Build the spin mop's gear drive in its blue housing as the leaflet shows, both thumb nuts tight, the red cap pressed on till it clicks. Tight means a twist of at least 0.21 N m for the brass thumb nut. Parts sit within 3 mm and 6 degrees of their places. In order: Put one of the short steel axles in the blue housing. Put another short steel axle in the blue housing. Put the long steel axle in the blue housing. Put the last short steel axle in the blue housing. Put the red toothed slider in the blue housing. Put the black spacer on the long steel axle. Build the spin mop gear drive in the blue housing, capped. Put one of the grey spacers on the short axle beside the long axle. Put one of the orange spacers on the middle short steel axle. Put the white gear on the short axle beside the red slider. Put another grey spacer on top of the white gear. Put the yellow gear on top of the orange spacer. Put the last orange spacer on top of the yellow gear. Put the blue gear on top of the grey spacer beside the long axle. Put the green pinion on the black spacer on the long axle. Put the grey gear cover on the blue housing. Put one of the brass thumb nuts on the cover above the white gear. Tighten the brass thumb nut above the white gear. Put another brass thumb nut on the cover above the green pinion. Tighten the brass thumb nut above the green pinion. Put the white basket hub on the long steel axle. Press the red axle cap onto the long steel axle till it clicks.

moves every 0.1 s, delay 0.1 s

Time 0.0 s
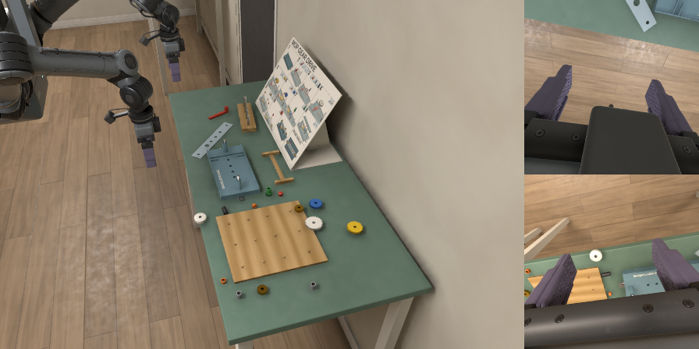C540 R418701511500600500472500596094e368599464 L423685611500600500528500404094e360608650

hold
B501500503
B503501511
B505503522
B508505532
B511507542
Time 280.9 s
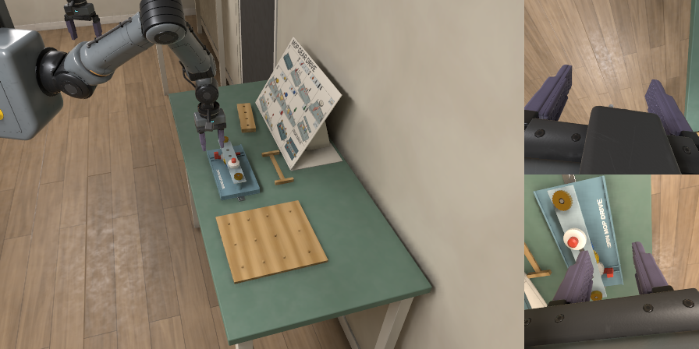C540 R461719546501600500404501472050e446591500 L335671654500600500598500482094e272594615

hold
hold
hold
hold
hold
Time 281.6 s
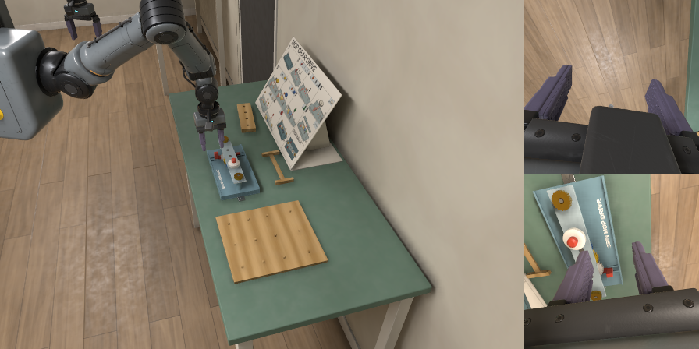C540 R461719546501600500404501472050e446591500 L335671654500600500598500482094e272594615

done
